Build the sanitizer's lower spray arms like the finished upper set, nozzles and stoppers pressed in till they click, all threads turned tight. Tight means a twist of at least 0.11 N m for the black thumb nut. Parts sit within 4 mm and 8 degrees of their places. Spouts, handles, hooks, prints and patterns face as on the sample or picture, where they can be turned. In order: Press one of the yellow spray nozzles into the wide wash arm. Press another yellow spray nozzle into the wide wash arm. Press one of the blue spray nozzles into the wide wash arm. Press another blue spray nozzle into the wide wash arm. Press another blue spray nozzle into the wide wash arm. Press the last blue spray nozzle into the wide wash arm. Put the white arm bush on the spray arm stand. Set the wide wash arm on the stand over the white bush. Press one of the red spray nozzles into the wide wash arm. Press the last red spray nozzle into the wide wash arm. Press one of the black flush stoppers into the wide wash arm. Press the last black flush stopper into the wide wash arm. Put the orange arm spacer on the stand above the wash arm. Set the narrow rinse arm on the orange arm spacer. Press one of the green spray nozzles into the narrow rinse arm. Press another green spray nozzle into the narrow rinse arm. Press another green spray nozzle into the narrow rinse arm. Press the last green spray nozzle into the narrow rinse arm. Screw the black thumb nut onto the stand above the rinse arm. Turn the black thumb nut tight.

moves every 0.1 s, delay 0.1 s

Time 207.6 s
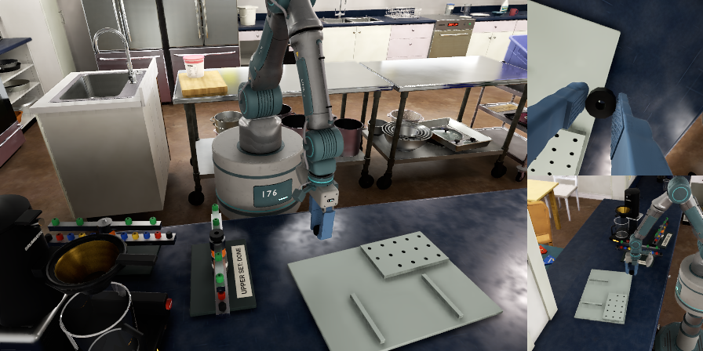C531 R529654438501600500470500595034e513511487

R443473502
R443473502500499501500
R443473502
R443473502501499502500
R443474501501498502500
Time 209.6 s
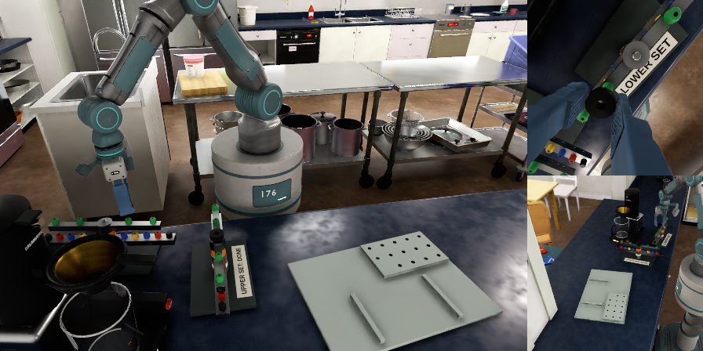C531 R402636441502600500460500592034e454513496

R465504502499499501500
R475505501
R483505501
R492503501
hold
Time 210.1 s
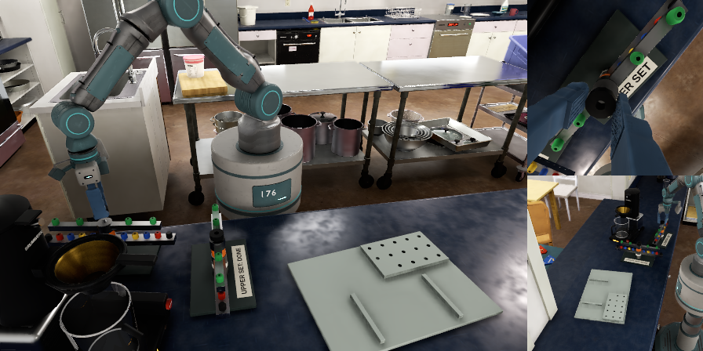C531 R387639441501600500459501591034e444519494

hold
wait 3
R501498502
R502498502
hold
hold
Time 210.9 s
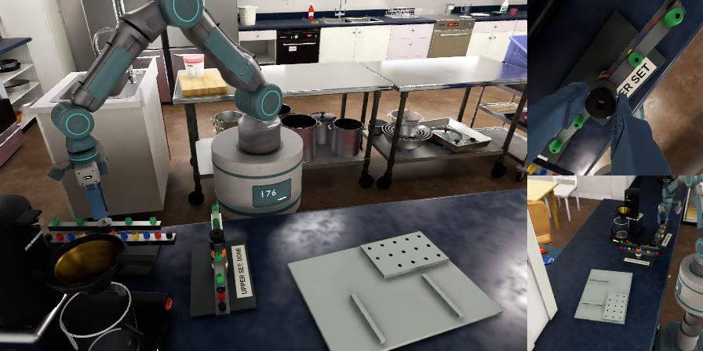C531 R387639441501600500459500591034e444519493

hold
R501505501501499500500
R501510502
R501510502
R501506502
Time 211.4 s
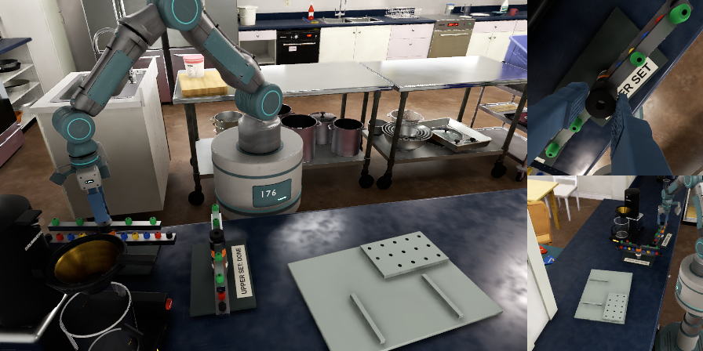C531 R387642441501600501458499591034e443521492

hold
R501500501
hold
hold
R502499502500512500500
R504498502500526500500
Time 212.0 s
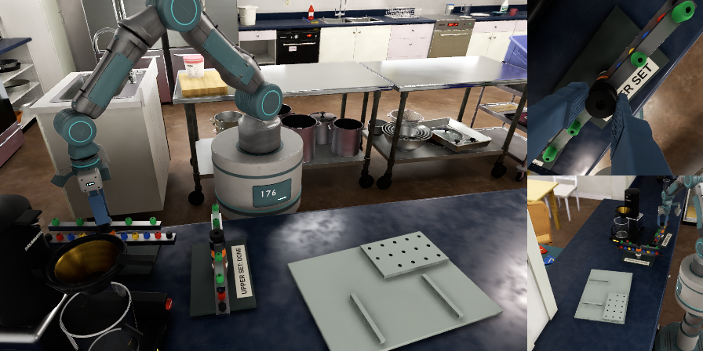C531 R387643441500600501460500592034e442521492

R507498502500541500500
R508498501500552500500
R509498500500557500500
R508498498500558500500
R507498496500558500500
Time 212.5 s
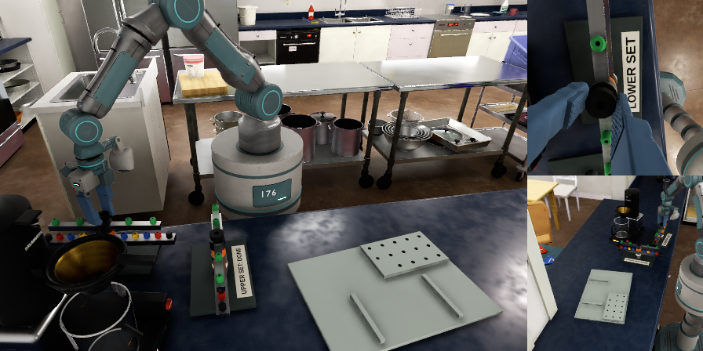C531 R390643441500600501544499590034e444520492

R506498495500558500500
R505498494500558500500
R503498493500558500500
R501498493500558500500
R499498493500558500500
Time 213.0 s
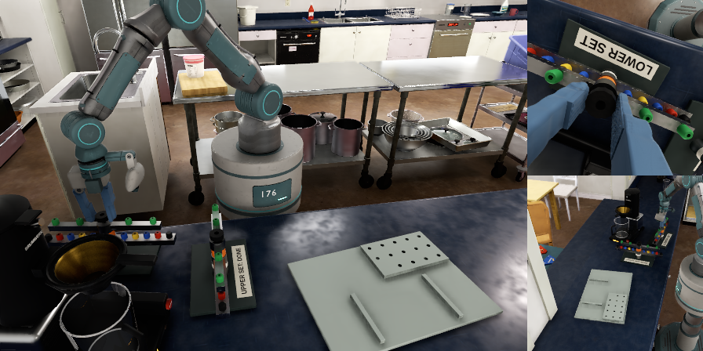C531 R393643438500600501600500503034e445520490

R497498494500558500500
R496498494500558500500
R494498496500558500500
R493498497500558500500
R492498499500558500500
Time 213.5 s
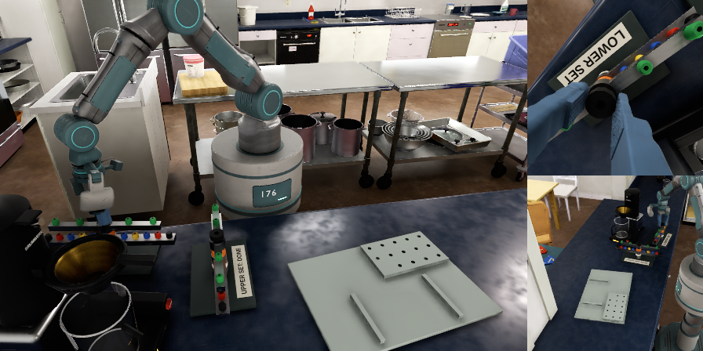C531 R391643434501600501550500413034e444522488

R492498501500558500500
R492498503500558500500
R492498504500558500500
R493498506500558500500
R494498508500558500500
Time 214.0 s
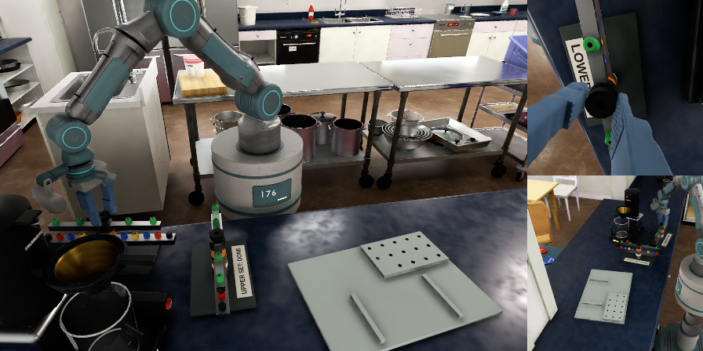C531 R386643434501600500447501416034e442524488

R496498509500558500500
R497498510501558500500
R499498510501558500500
R501498510500556500500
R502498508500546500500
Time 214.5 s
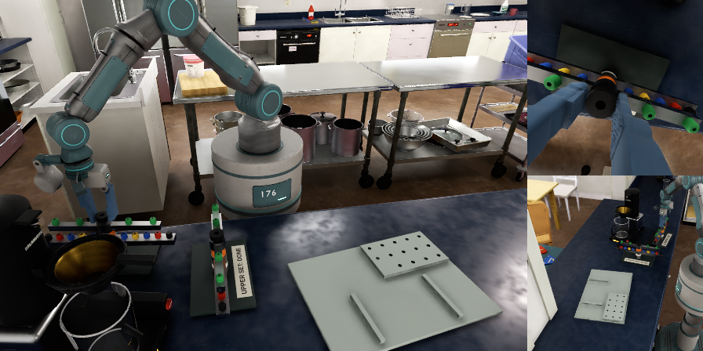C531 R384643438500600500400500508034e441524490

R503498506501533500500
R502497504501517500500
R501496502500506500500
hold
hold
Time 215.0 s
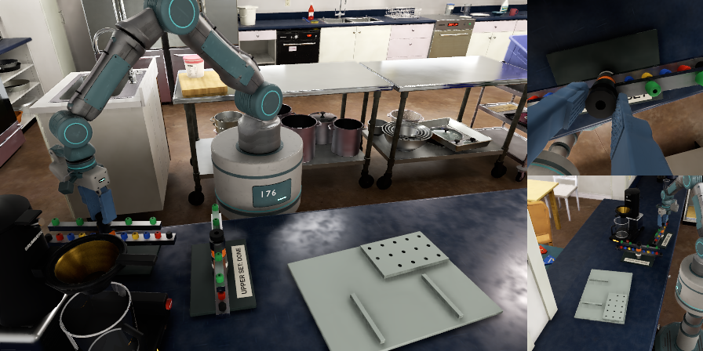C531 R385643439500600500412500547034e441523491

R501497501500499500511
R500498501500497500500
R498498500500482500500
R495498497500465500500
R496500494500452500500
R500500492500445500500
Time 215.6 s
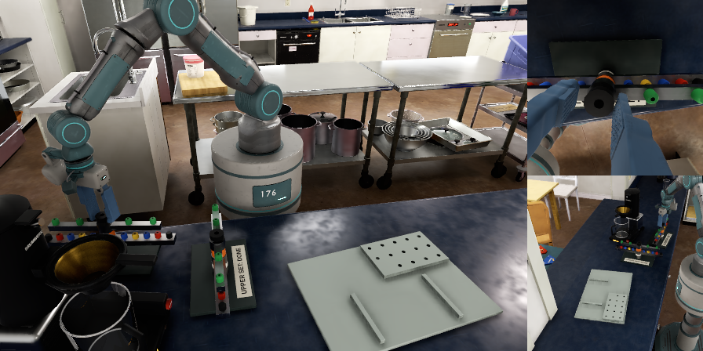C531 R384643439500600500403500522045e440523490

R504499491500441500500
R506498491500441500500
R507499492500441500500
R509499495500441500500
R510498497499441500500
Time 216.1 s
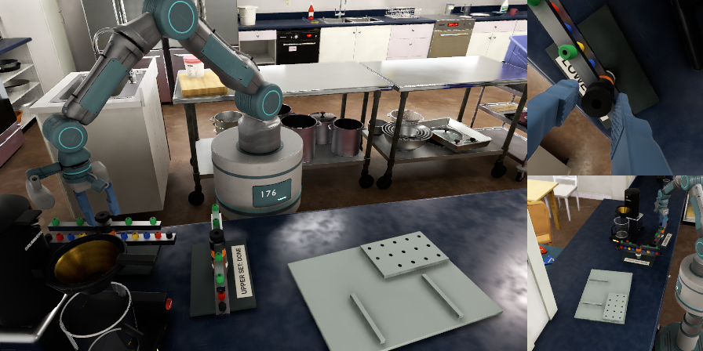C531 R385643433500600501433501425045e441525487

R511498499499441500500
R512498501500441500500
R512499504500441499500
R510499506500441499500
R509499508500441500500
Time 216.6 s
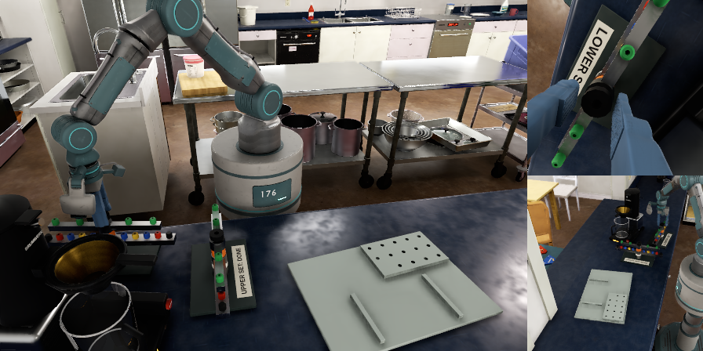C531 R391643432500600501537501407045e444523487

R508498509500441500500
R507498511500441500500
R504499512500441500500
R501499513500441499500
R498498512500441499500
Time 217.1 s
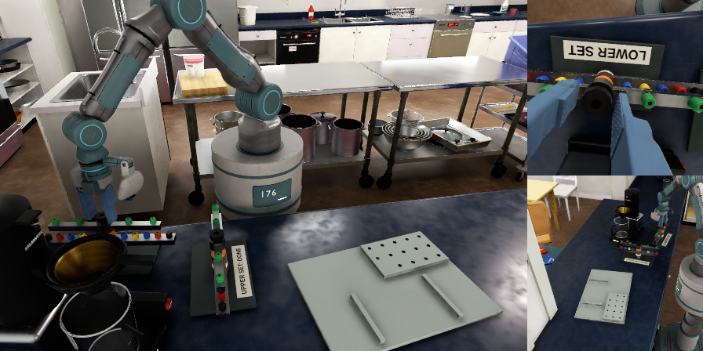C531 R394644437500600500600500490045e446520490

R496498511500442500500
R494498508500448500500
R493499504500457500460
R495499502500474500460
R499499501500491501460
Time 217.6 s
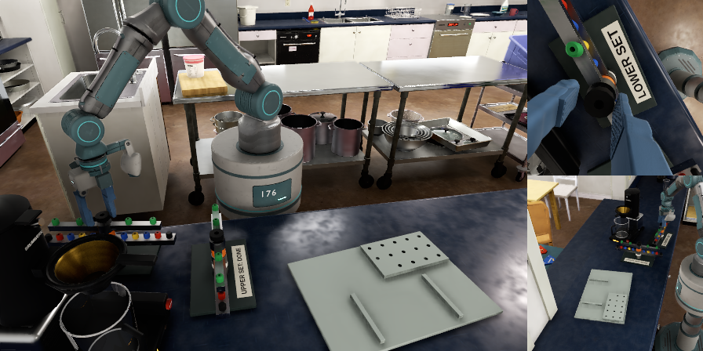C531 R391643441501600500563499578045e444520492

R500499501500499501460
hold
hold
R501498501500503500500
R503498500500518500500
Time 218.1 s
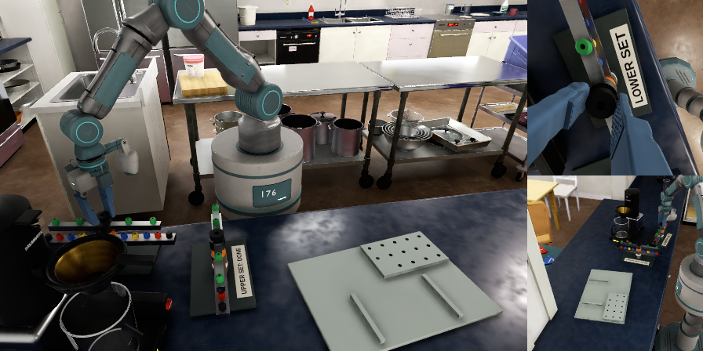C531 R391643441501600501556499583033e444520492

R505499498500535501500
R505499495500548501500
R504499494500555500500
R503499493499558500500
R501499492500559501500
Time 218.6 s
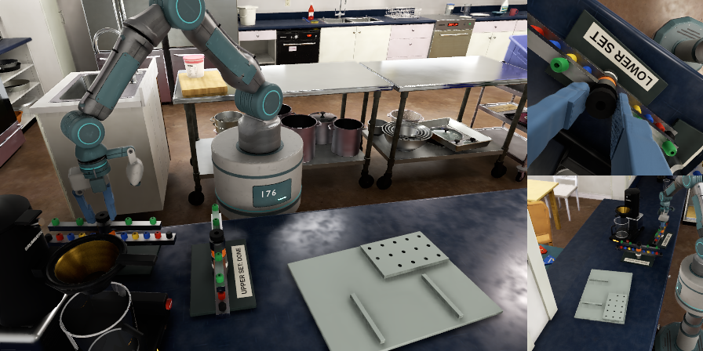C531 R392643439501600501595499530033e445520491

R499499493500559500500
R497499493499559501500
R495499494500559501500
R494499495500559501500
R492499497500559501500
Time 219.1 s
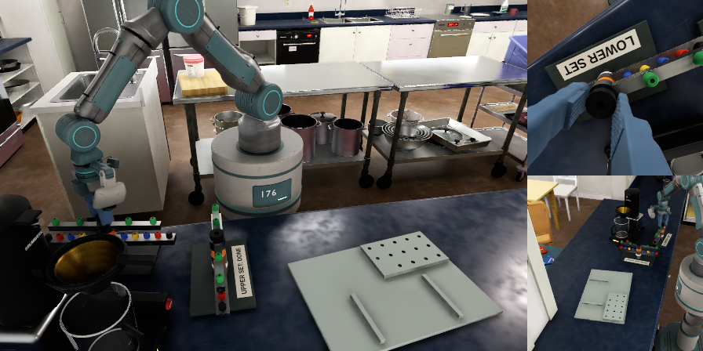C531 R392644434501600501570500428033e444523488

R492499499500559501500
R491499501500559501500
R492499503501559501500
R492499505501558501500
R493499507501558501500
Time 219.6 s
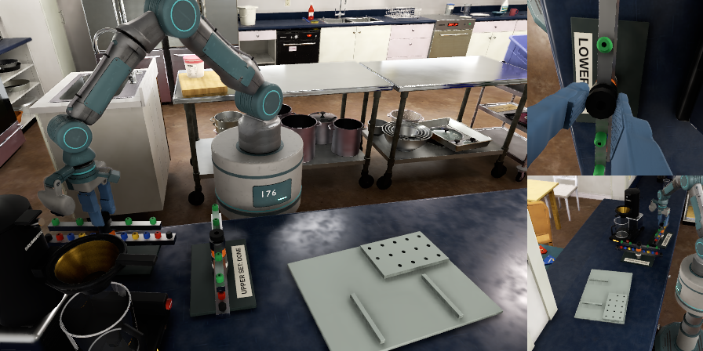C531 R387644433501600500467500405033e442524488

R494499508501559501500
R496499509501559500500
R498499510501559500500
R500499511501558500500
R501499510501552500500
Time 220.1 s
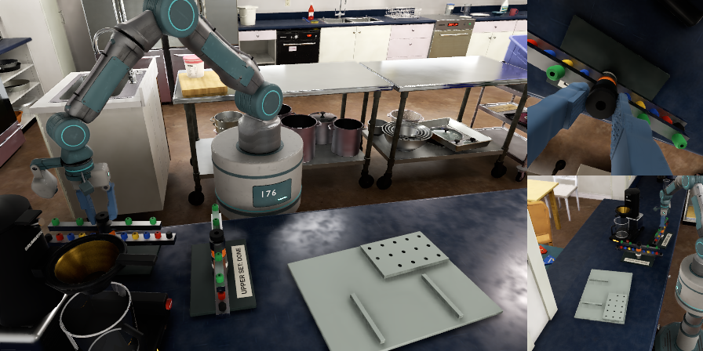C531 R384644437500600499401500486033e441524490

R502499508501543499500
R502499506501525499500
R501499503501509499500
hold
R501499502
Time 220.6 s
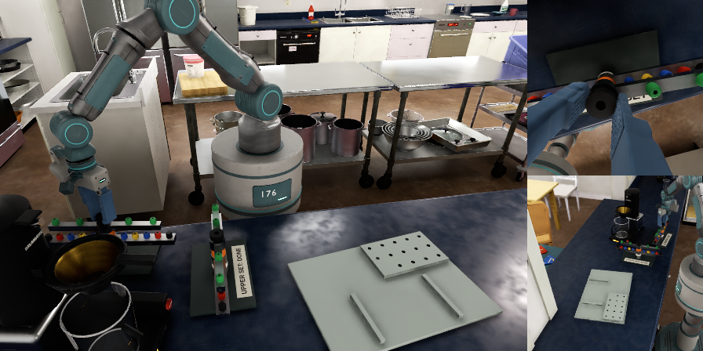C531 R385644439500600500412500547033e441523491

R501499502501499499512
hold
hold
hold
hold
hold
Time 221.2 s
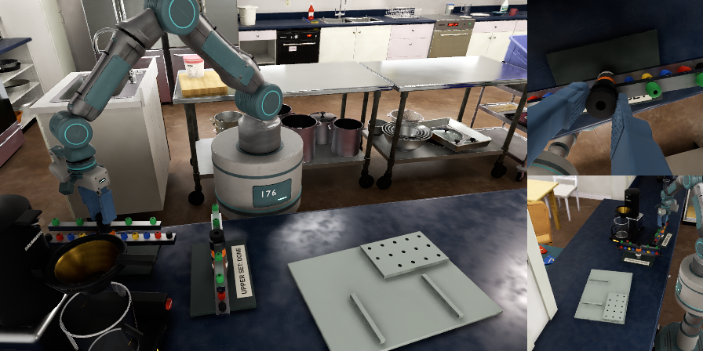C531 R385644439500600500411500547033e441523491

hold
R501498501500500500500
R500498500500497500500
R498498499500482500500
R495498497500465500500
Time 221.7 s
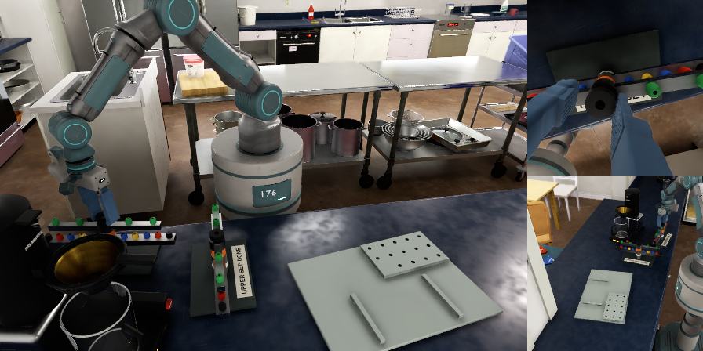C531 R384644439501600501409500542045e441523491

R496499494499452500500
R500499492499445500500
R504499491500442500500
R506498491500441500500
R507498492500441500500
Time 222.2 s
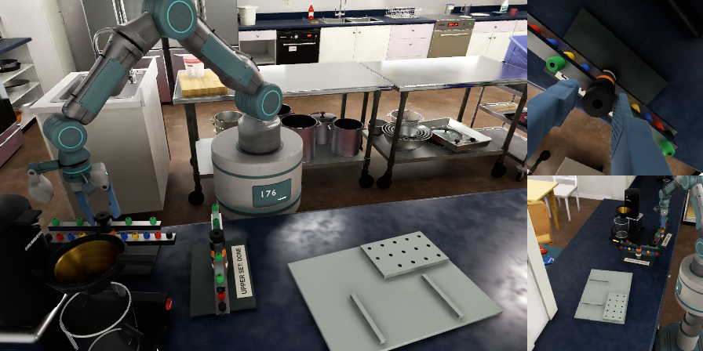C531 R384644435501600501413501451045e440525488

R508498495499441500500
R510499497499441500500
R512499499500441500500
R512498501500441500500
R511498504500441499500
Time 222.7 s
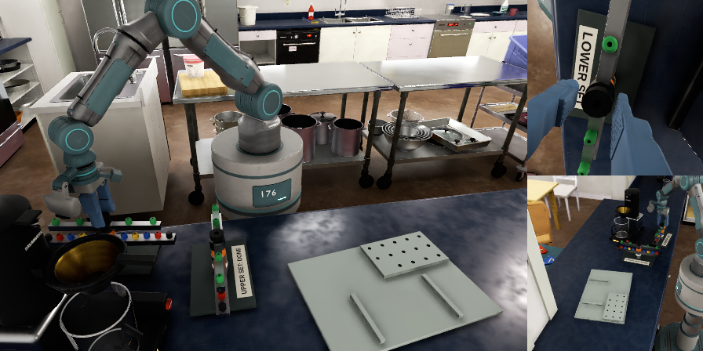C531 R389644432500600501505501400045e443524487

R510498506500441499500
R510499508500441500500
R508499509500441500500
R506498511500441499500
R503498512500441499500
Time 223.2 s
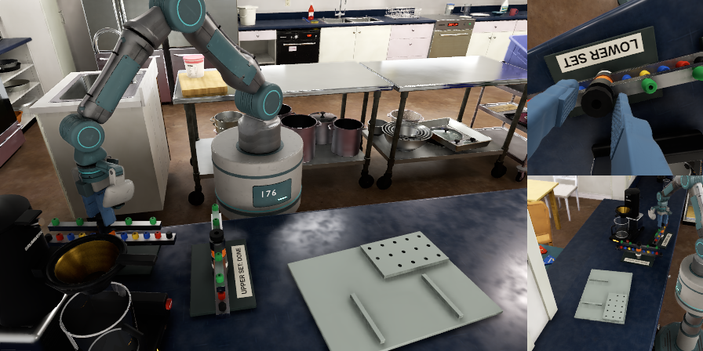C531 R393644435500600501591500459045e445521489

R501499513500441500500
R499499512500441500500
R497499511500442500500
R494498508500448500500
R493498504500457500460
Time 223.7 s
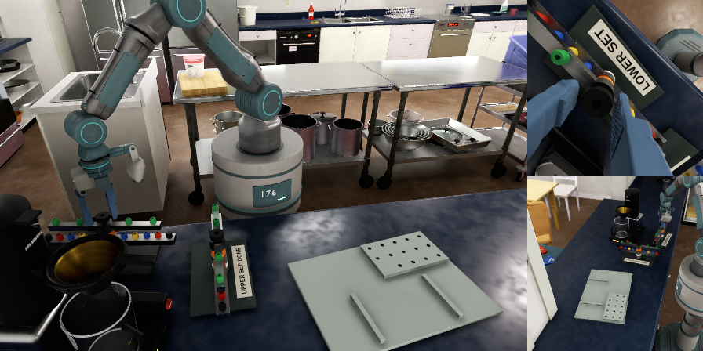C531 R393644441500600500579499561045e445519492

R495499502500474500460
R499499501500491500460
hold
R501498501500500500490
R501498502500500500490
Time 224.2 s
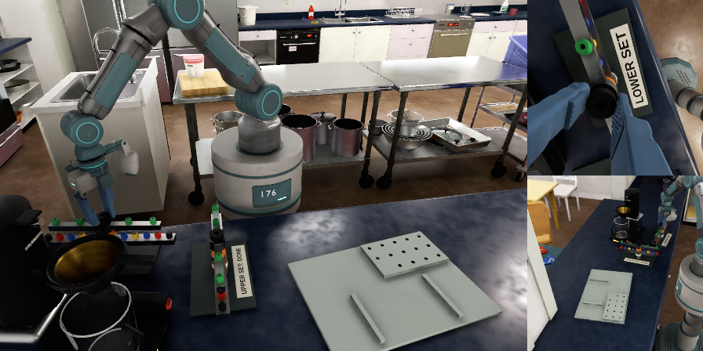C531 R391644441501600501556499583033e444520492

R501498501500503500490
R503498500500518500500
R505498498500535501500
R505498496500548500500
R505498494500555500500
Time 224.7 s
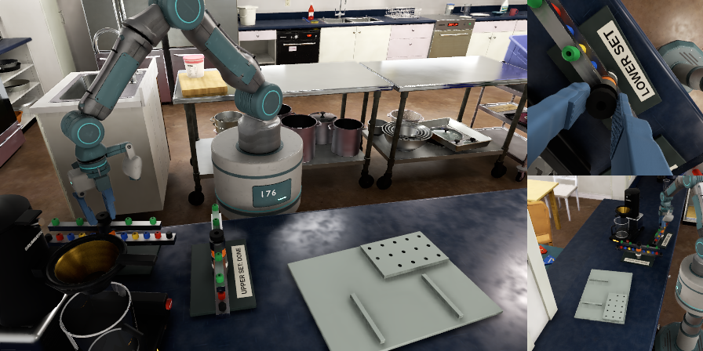C531 R392644440500600501581499558032e445520491

R503498493500558500500
R501498493500559500500
R499498493500559500500
R498498493500559500500
R496498494500559501500
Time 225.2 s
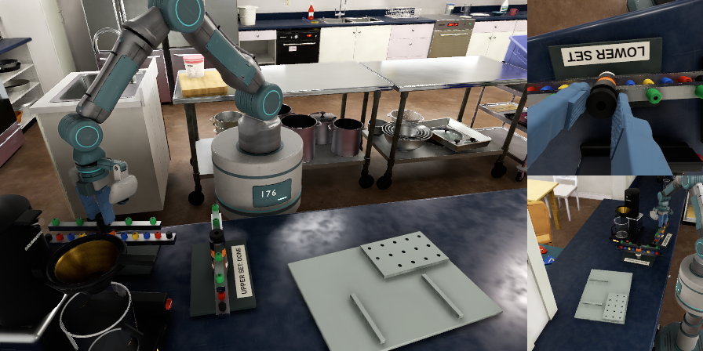C531 R392644436501600501589500455032e445521489

R494498495500559501500
R493498497500559501500
R492498499500559501500
R492498501500558501500
R492498502500558501500
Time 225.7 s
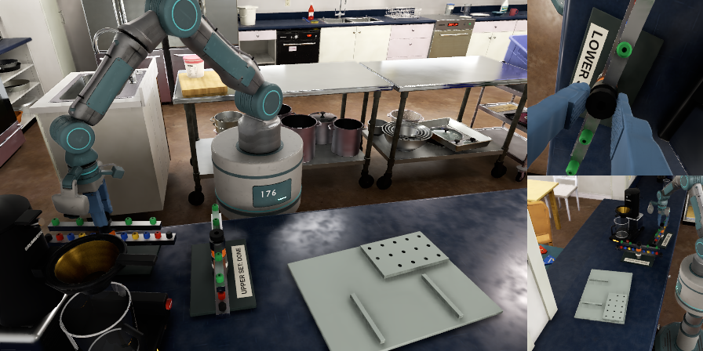C531 R389644433501600501500501400032e443524488

R492498504500559501500
R493498506501559501500
R494498508501559501500
R495498509501559500500
R497498510501559500500
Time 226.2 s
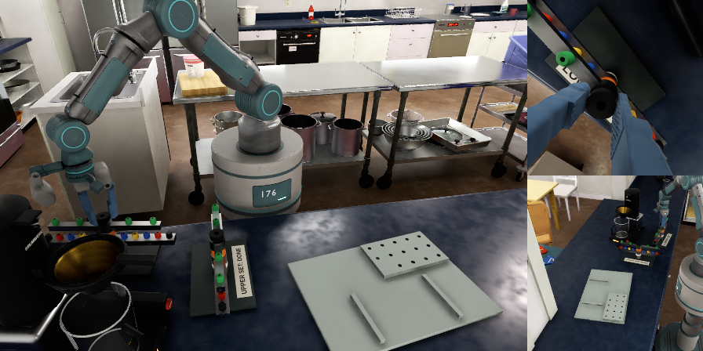C531 R385644435501600500411501454032e441525488

R499498510501558500500
R501498510501552500500
R502498508501543500500
R502498506501525499500
R501498503501509499500
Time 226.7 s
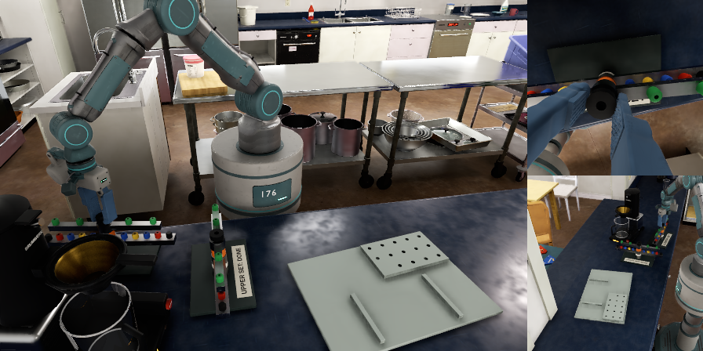C531 R385644439500600500410500544032e441523491

hold
hold
R500498502500499500513
R501498502
hold
hold
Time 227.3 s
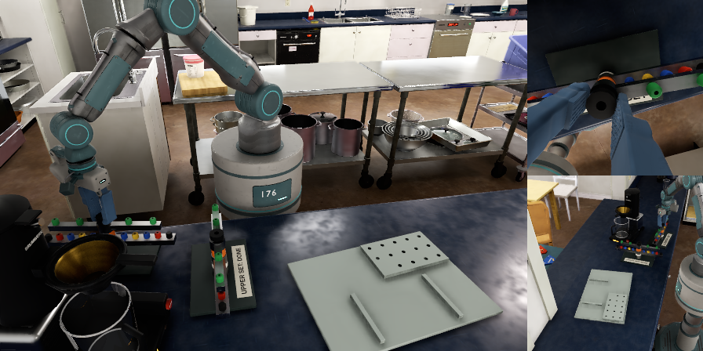C531 R385644439500600500411500546034e441523491

R501498502500497500500
R498499500500482500500
R495499497500465500500
R496499494500452500500
R500499491500445500500
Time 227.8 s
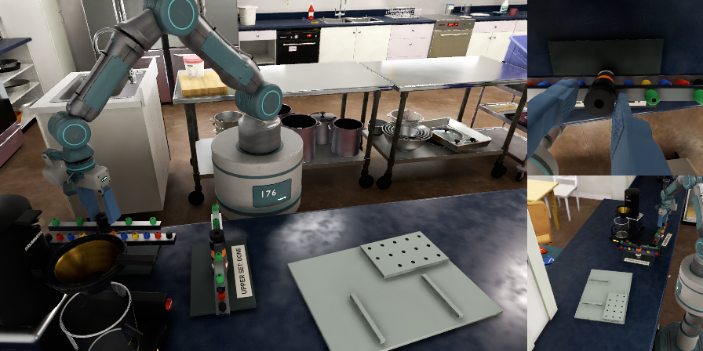C531 R384644439500600501402500522046e440524490

R504498490500441500500
R506498492500441500500
R507499493500441500500
R509499495499441500500
R510499497499441499500
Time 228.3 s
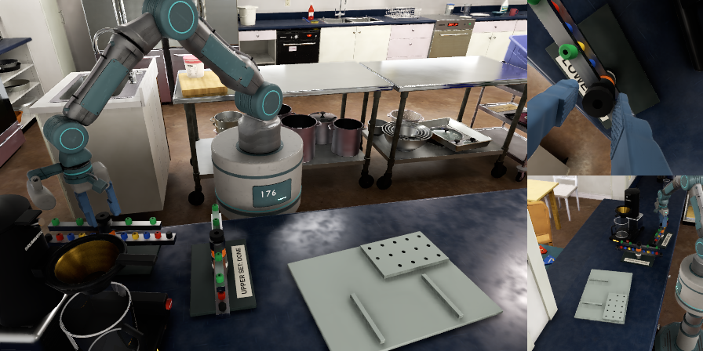C531 R385644433500600501434501425046e441525487

R511498499500441499500
R512498501500441500500
R512498503500441500500
R511498506500441500500
R509499508500441499500
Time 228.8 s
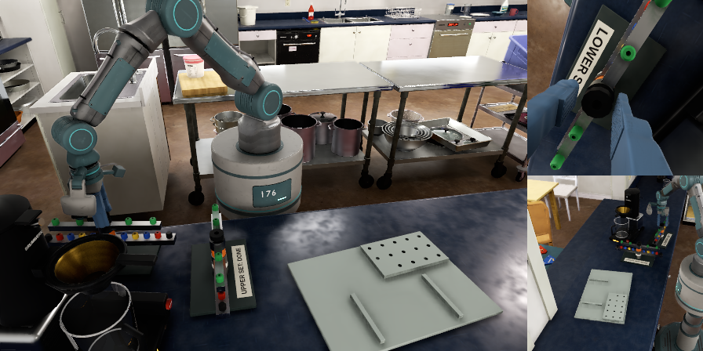C531 R391644432500600501537501407046e444523487

R507499510500441499500
R506499511500441500500
R504498512499441500500
R502498513500441500500
R498498513500441500500
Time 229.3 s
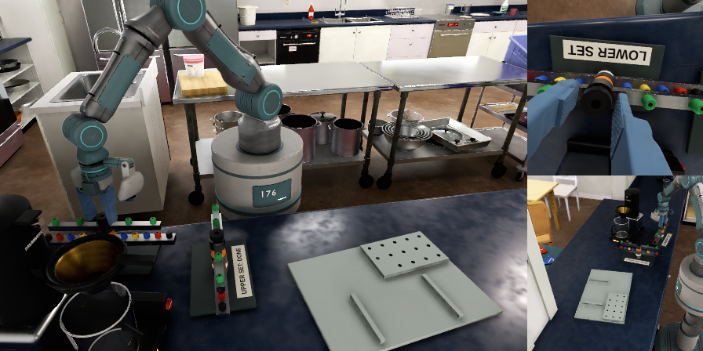C531 R394644437500600500600500491046e446520490

R496499511500442500500
R494499507500448500500
R493499503501457500460
R495499502501474500460
R499499501500491500460
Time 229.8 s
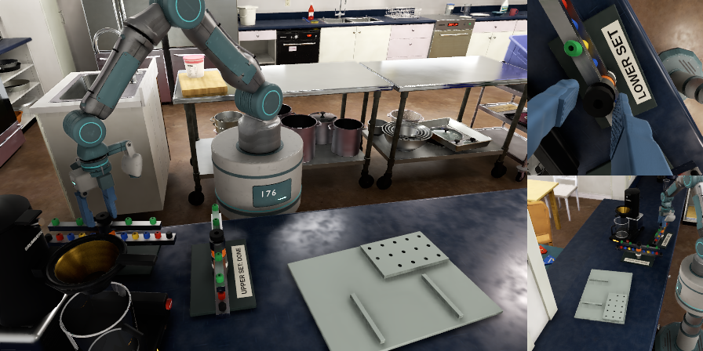C531 R391644441500600500562499578044e444520492

R501498502500499500490
R502498502500504500490
R503498501500518501490
R505498499500535501500
R506498497500549500500
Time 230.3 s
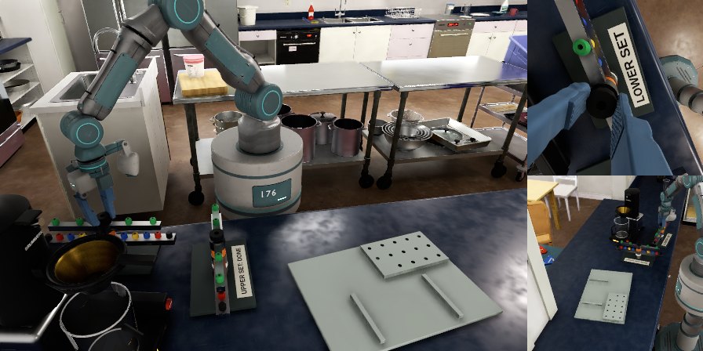C531 R391644441501600501564499577032e444520491

R505498495499557500500
R504499494500559501500
R502499493500560501500
R500499493500560501500
R498498494500560501500
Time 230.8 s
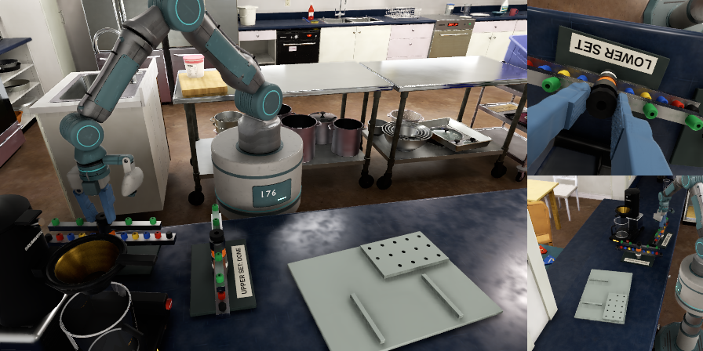C531 R393644437501600501599499488032e445521490

R496498495500560501500
R495498496500560501500
R494499497501559501500
R493499499501559501500
R493499501501559501500
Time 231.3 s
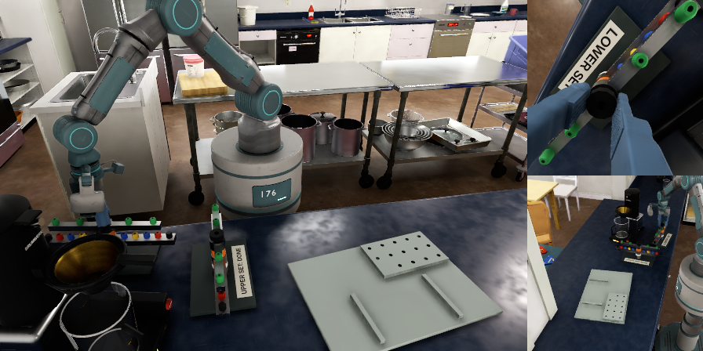C531 R390644434501600500533500406032e443523488

R492499503501559500500
R493498505501559500500
R494498507501559500500
R495499508501559499500
R496499509501559499500
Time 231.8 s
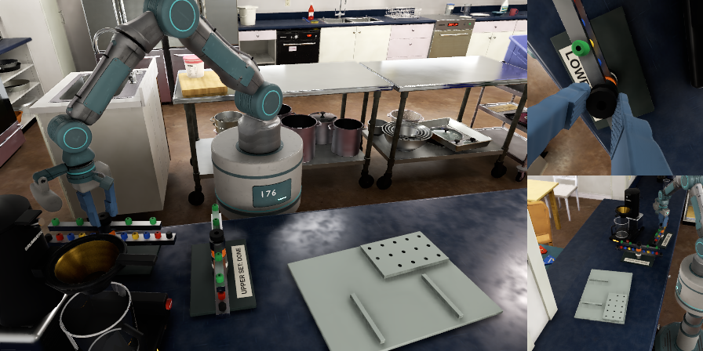C531 R386644434500600499431500428032e441524488

R498499510501559499500
R500499510501558499500
R501498509501552499500
R502498508500543499500
R502498506500526499500
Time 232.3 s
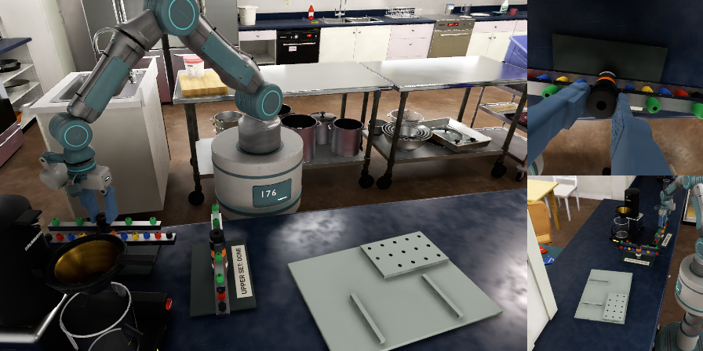C531 R385644438499600501403499525032e441523490

hold
hold
hold
R501498502500500500500
hold
hold
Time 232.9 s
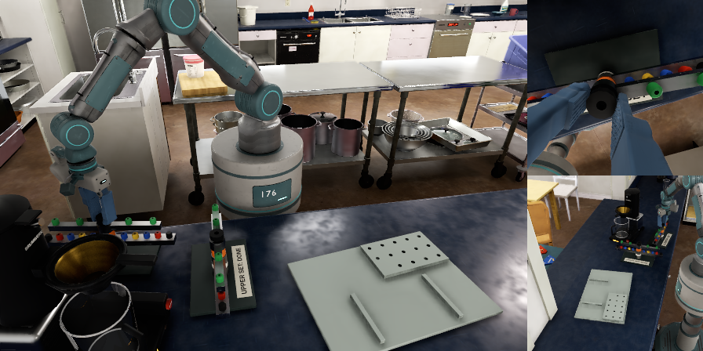C531 R385644439499600501412499547032e441523491

hold
R501498502500499500513
R501498502500499499500
hold
hold
R500499500500492500500
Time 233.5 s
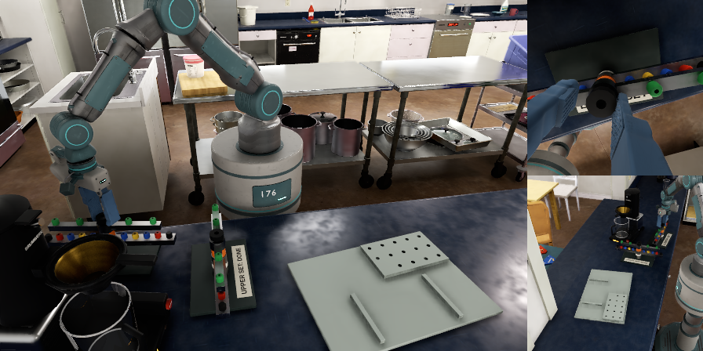C531 R385644440500600501412500547045e441523491

R497499498500476500500
R495499495500461499500
R497499493500449499500
R501499491499443500500
R504498491499441500500
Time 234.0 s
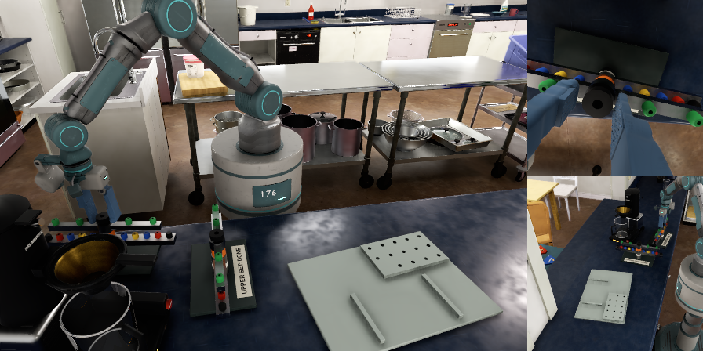C531 R383644437501600501400501496045e440525489

R506498492499441500500
R508498494499441500500
R510499495500441500500
R511499497500441500500
R511499499500441500500
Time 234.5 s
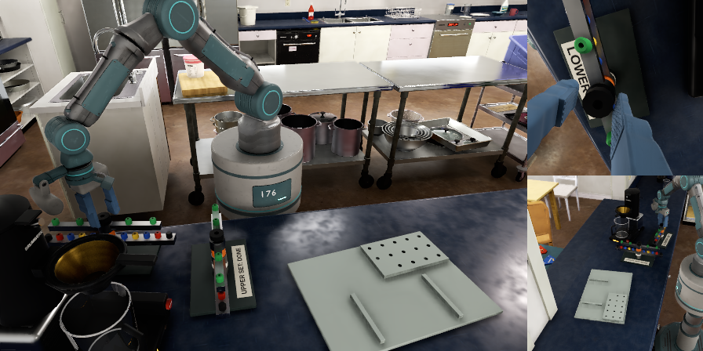C531 R387644433500600501458501409045e441525487

R511498502499441500500
R511498505499441499500
R510498507500442499500
R509499509500442500500
R508498510500441500500
